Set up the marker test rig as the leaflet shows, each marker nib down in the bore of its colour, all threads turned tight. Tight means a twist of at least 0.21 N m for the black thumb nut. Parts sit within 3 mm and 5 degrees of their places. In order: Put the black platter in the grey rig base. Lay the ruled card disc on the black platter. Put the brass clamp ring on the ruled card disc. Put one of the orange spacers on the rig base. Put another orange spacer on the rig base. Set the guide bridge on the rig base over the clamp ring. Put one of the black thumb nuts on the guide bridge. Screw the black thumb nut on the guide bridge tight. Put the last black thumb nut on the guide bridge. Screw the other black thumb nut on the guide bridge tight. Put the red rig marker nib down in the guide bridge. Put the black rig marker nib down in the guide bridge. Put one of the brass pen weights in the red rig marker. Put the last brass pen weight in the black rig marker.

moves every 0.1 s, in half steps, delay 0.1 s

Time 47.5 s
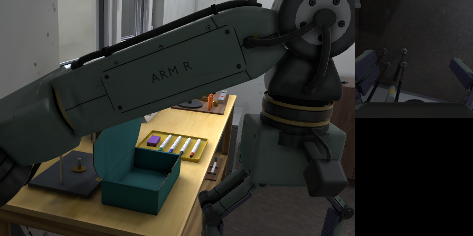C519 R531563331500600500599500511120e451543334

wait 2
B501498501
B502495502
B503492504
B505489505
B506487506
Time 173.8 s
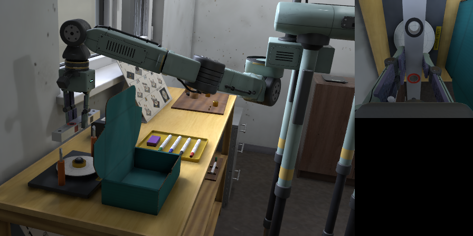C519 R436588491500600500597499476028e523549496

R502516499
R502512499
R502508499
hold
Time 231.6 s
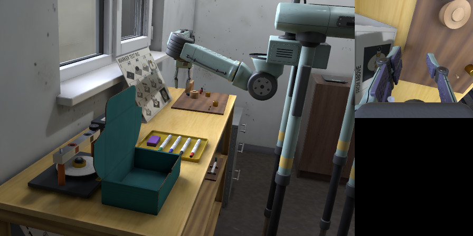C519 R514606708501600499600500510045e505546615

R540520605501492502500e551518600
R535520594502494499500
R531520579502494499500
R519520551
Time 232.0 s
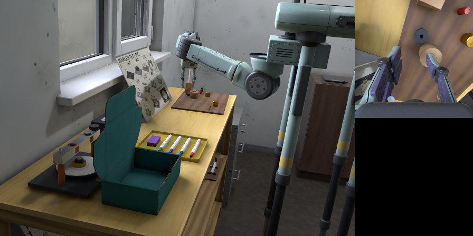C519 R522610728501600499599499515045e515550636

R511516532
R501510512
hold
hold
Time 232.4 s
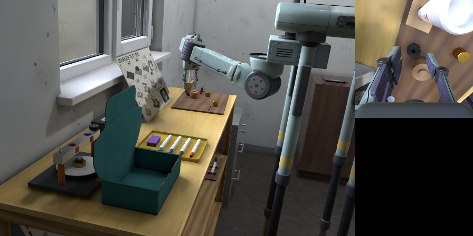C519 R524613734501600499599500516045e520554644

hold
R498514501
R500528500
R500540500e498510499
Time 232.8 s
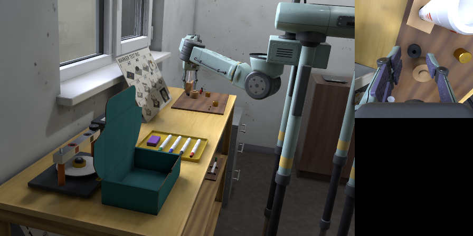C519 R524615734500600500599500516045e520554644

R500540500501500502500e498510499
R500530500
R500522500
hold
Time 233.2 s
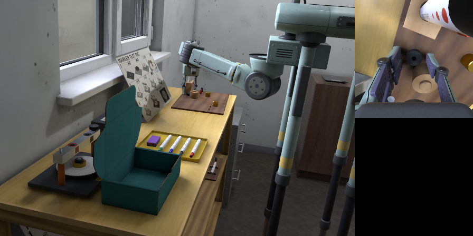C519 R524622734500600500599500516045e519557644

hold
hold
R500500500500500500472
R500500500
hold
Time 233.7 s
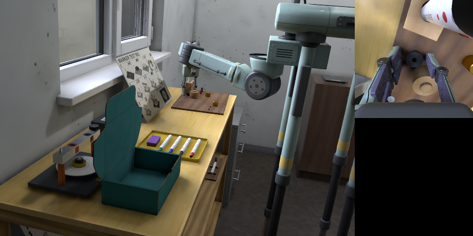C519 R524622734500600500599500516043e519558644

hold
hold
hold
hold
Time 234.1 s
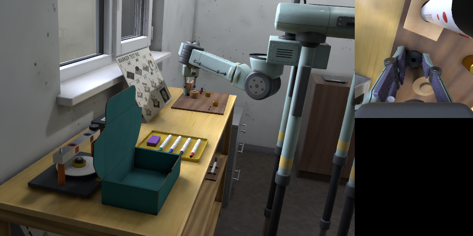C519 R524622734500600500599500516028e519558644

hold
R500486500
R498468499500496500500
R488446489500488500500
R479434471500480500500
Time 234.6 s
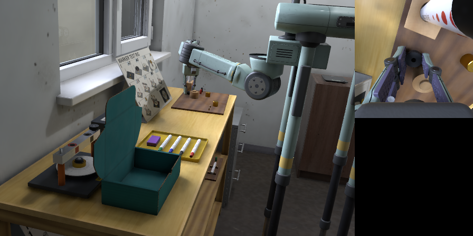C519 R524620734500600500599500517028e519556643

R470440444500474500500e468458445
R462450417499470498500e454456419
R457466402499470498500e450462404
R460476397498474499500e455472401
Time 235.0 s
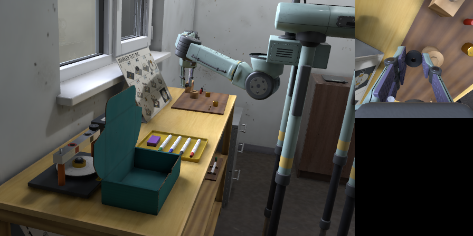C519 R518607723499600501594500534028e513548632

R462484394498476499500e461478399
R463486392498476499500e468478395
R462486390498476499500
R462488390498476499500e472508394
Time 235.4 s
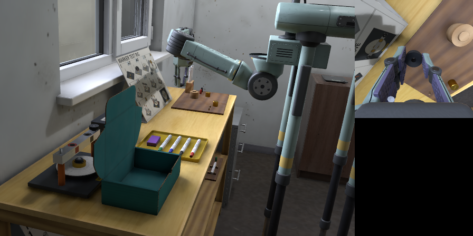C519 R512604705499600501588500548028e505543611

R462488394499476498500
R459488391499474498500
R461486391498474499500
R462486394498476499500e507486400
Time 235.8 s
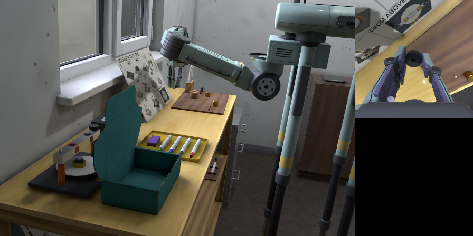C519 R504601682500600501578500563028e501543589

R461488393498476501500e514484396
R461486391500474500500e520488396
R461486393499474498500e524494402
R461486393498474499500e529496404
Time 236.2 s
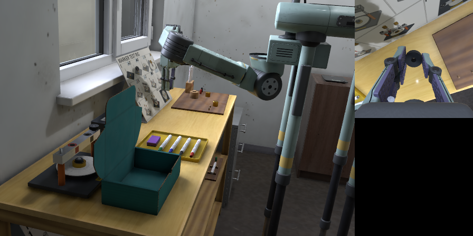C519 R495598657499600501564500577028e504541567

R461486393498476499500e532496410
R461488393498476501500e537498412
R459486393500474500500e541498418
R462488394500474500500e545498423
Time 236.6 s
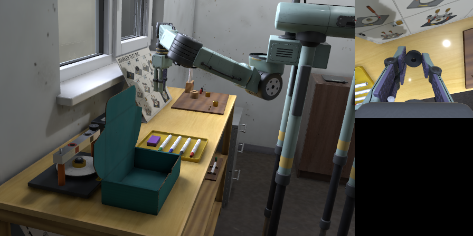C519 R487595635500600500549500587028e511540548

R462486394499476498500e545498431
R461486393498474501500
R461486393498474501500
R460488395498474501500e543502448
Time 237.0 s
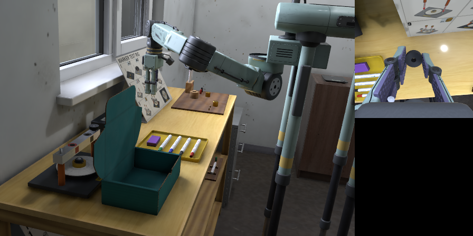C519 R480592613500600501532499595028e520541533

R459488393498474501500e543498454
R462488394498474501500e542498459
R462486394500474500500e538500464
R459486393500474500500e535500469
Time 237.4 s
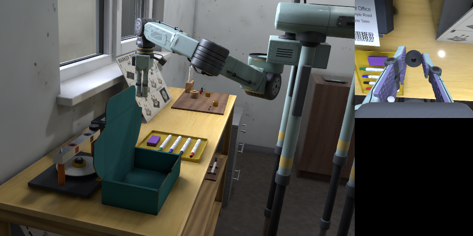C519 R472589591500600500514500599028e529541523

R465488406500478500500e527500478
R472492423498480501500e520500484
R480494443498486501500e512500490
R486496466498492501500e507498496
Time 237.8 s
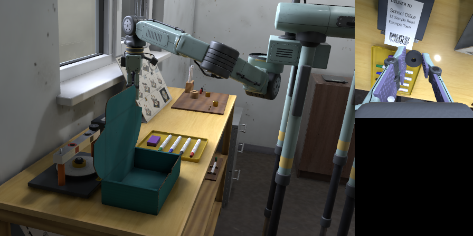C519 R465587572500600501497499600028e535541517

R493498483
R496498495500498500500
hold
hold
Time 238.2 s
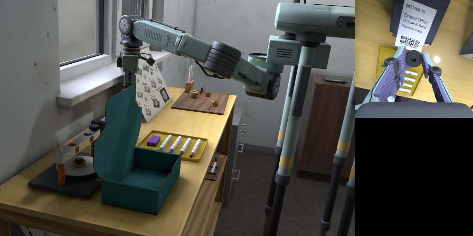C519 R463586567500600500494500600028e536541517

hold
B500504500
B500510500
B500518500
B501525500
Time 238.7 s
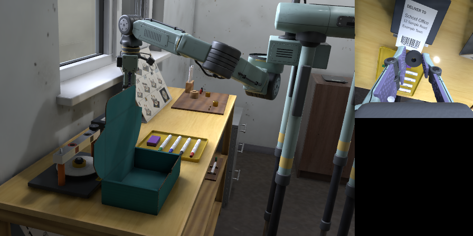C519 R463586566500600500493500600028e536541515

B501531500
B501536500
B501540499
B501542499
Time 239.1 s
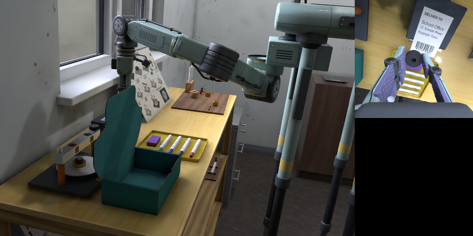C519 R459586554500600500493500600028e533541504

B501543500
B500541500
B500538500
B501534499
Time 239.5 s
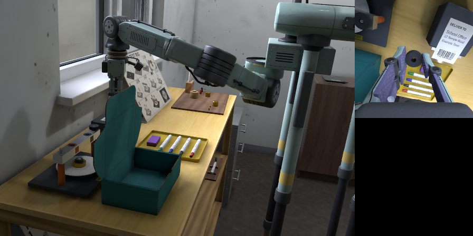C519 R455586537500600500493500600028e528541487

B501529500
R500502500 B501522500
B500515500
B500507500
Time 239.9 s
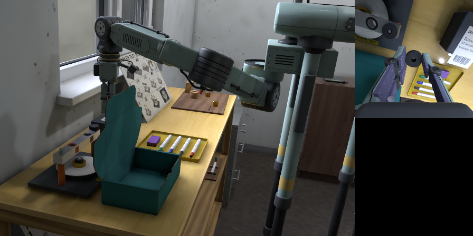C519 R451586525500600501494499600028e525541475

hold
hold
hold
hold
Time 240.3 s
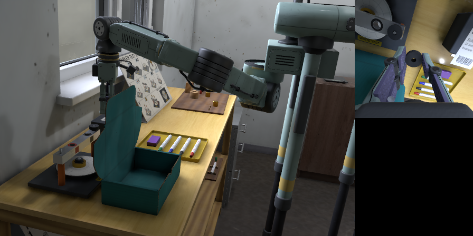C519 R451586524500600500494500600028e524541473

R494498485500496500500
R489498468500492500500
R478496438500484500500
R468494416500476500500e510500493
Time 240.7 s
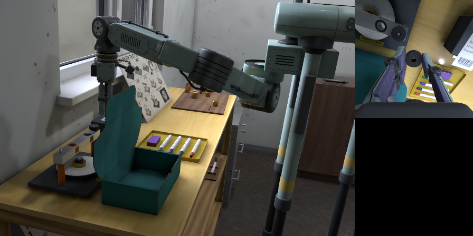C519 R450586521500600500491500600028e525542473

R461492399500472500500e509498495
R461492393498472501500e504496499
R461494391498472501500e498502501
R460496389498470501500e491504505
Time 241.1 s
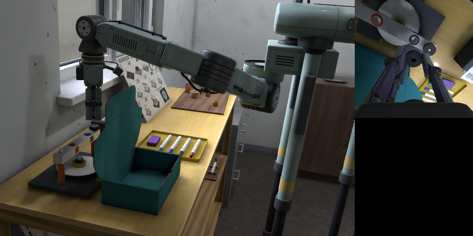C519 R443585502500600501473499596028e526542472

R459502391498470501500e482510509
R460508395498472501500e477510515
R465522406498474501500e477512515
R470534425497480503500
